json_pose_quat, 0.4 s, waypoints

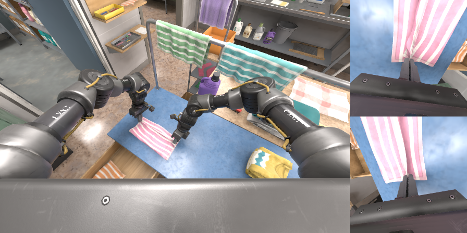R 405 -1 891, -23 32 -92, 78 -51 -37, 2. L 552 226 891, -20 13 -97, -81 53 25, 2. Base. Head 0 58. Camera 119 0 1625, 53 0 -85, 0 -100 0
{"right": {"position": [0.405, -0.001, 0.891], "rotation": [0.199, -0.868, -0.454, 0.029], "gripper": 0.002}, "left": {"position": [0.552, 0.226, 0.891], "rotation": [0.059, 0.472, -0.873, -0.109], "gripper": 0.002}, "base": [0.000, 0.000, 0.000], "head": [-0.001, 1.013]}

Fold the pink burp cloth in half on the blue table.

{"right": {"position": [0.421, -0.012, 0.886], "rotation": [0.198, -0.868, -0.454, 0.029], "gripper": 0.004}, "left": {"position": [0.568, 0.215, 0.885], "rotation": [0.057, 0.472, -0.873, -0.109], "gripper": 0.004}}
